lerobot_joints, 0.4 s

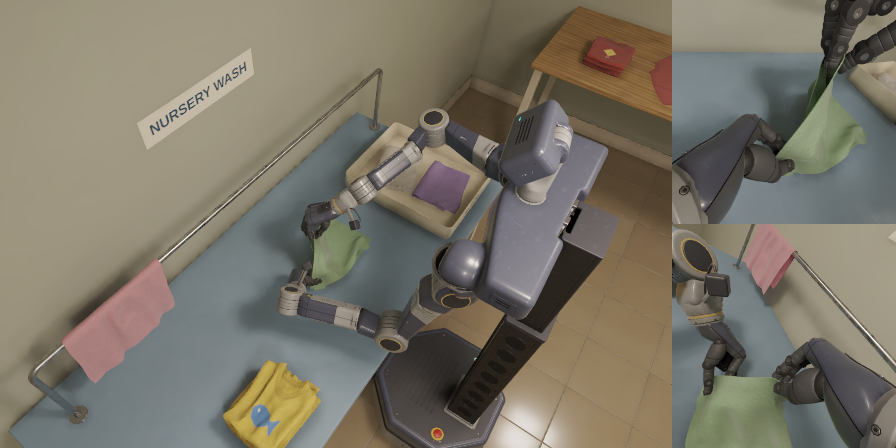R joints 7 83 -102 78 48 -40 53, 549 125 987, 13 11 -99, 75 64 17, 0, tips 15 38 126, 25 50 126, 6 52 127, -10 43 56, -22 42 51. L joints 28 25 -10 64 -128 85 165, 497 181 850, -34 -67 -66, -94 24 24, 0, tips 14 -36 125, 24 -49 125, 7 -50 126, -10 -43 56, -22 -42 51. Torso joints 655. Base. Camera 3 851 2218, 33 -52 -79, -82 -57 3
{"right_j1.pos": 7.2, "right_j2.pos": 82.6, "right_j3.pos": -102.4, "right_j4.pos": 78.1, "right_j5.pos": 48.3, "right_j6.pos": -40.4, "right_j7.pos": 52.9, "right_grip.pos": 0, "right_thumb_x.pos": 14.6, "right_thumb_y.pos": 37.7, "right_thumb_z.pos": 125.5, "right_index_x.pos": 25.0, "right_index_y.pos": 50.5, "right_index_z.pos": 125.7, "right_middle_x.pos": 6.3, "right_middle_y.pos": 52.5, "right_middle_z.pos": 126.8, "right_ring_x.pos": -10.1, "right_ring_y.pos": 43.0, "right_ring_z.pos": 55.8, "right_little_x.pos": -21.8, "right_little_y.pos": 41.8, "right_little_z.pos": 50.8, "left_j1.pos": 27.7, "left_j2.pos": 24.6, "left_j3.pos": -10.2, "left_j4.pos": 64.0, "left_j5.pos": -127.9, "left_j6.pos": 85.1, "left_j7.pos": 165.4, "left_grip.pos": 0, "left_thumb_x.pos": 14.5, "left_thumb_y.pos": -36.4, "left_thumb_z.pos": 125.2, "left_index_x.pos": 24.3, "left_index_y.pos": -49.0, "left_index_z.pos": 125.4, "left_middle_x.pos": 6.8, "left_middle_y.pos": -49.9, "left_middle_z.pos": 126.2, "left_ring_x.pos": -10.0, "left_ring_y.pos": -42.9, "left_ring_z.pos": 55.8, "left_little_x.pos": -21.7, "left_little_y.pos": -41.6, "left_little_z.pos": 51.2, "t1.pos": 655.3, "forward.pos": 0.0, "left.pos": 0.0, "turn_left.pos": 0.0}

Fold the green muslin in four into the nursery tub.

{"right_j1.pos": 7.3, "right_j2.pos": 82.8, "right_j3.pos": -102.3, "right_j4.pos": 78.2, "right_j5.pos": 48.4, "right_j6.pos": -40.4, "right_j7.pos": 52.8, "right_grip.pos": 0, "right_thumb_x.pos": 16.3, "right_thumb_y.pos": 57.6, "right_thumb_z.pos": 117.9, "right_index_x.pos": 21.9, "right_index_y.pos": 42.0, "right_index_z.pos": 122.2, "right_middle_x.pos": 5.5, "right_middle_y.pos": 42.4, "right_middle_z.pos": 120.9, "right_ring_x.pos": -10.7, "right_ring_y.pos": 42.6, "right_ring_z.pos": 56.3, "right_little_x.pos": -21.1, "right_little_y.pos": 40.9, "right_little_z.pos": 51.6, "left_j1.pos": 27.7, "left_j2.pos": 24.8, "left_j3.pos": -10.1, "left_j4.pos": 62.9, "left_j5.pos": -127.9, "left_j6.pos": 84.6, "left_j7.pos": 164.7, "left_grip.pos": 0, "left_thumb_x.pos": 16.5, "left_thumb_y.pos": -55.3, "left_thumb_z.pos": 118.3, "left_index_x.pos": 20.9, "left_index_y.pos": -39.6, "left_index_z.pos": 121.5, "left_middle_x.pos": 5.7, "left_middle_y.pos": -40.9, "left_middle_z.pos": 122.0, "left_ring_x.pos": -10.1, "left_ring_y.pos": -43.2, "left_ring_z.pos": 55.6, "left_little_x.pos": -21.4, "left_little_y.pos": -41.5, "left_little_z.pos": 51.2, "t1.pos": 655.3, "forward.pos": -0.1, "left.pos": 0.0, "turn_left.pos": 0.0}
